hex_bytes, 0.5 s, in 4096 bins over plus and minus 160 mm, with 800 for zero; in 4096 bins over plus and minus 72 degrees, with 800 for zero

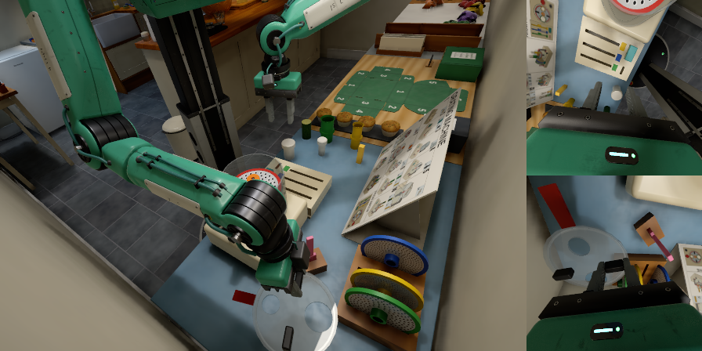R 3 481 201, 25 97 -8, 28 0 96, 33. L 1 369 609, 0 100 -1, -92 0 39, 46. Base. Camera 628, -9 69 72, 99 13 0

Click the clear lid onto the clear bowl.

969AFA39E7738055EEFF475B857805800800800951800800800
